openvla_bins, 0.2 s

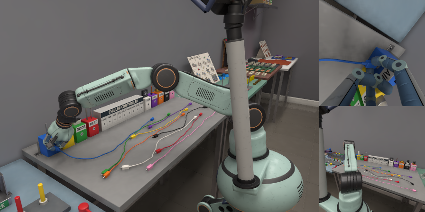R -426 170 968, -44 70 56, -70 -66 28, 18, tips 0 29 102, 12 0 143, -11 1 142. Base. Camera 1354, 1 -94 -34

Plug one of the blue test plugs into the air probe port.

128 128 128 128 128 128 37 128 128 128 151 131 136 105 132 136 128 128 128
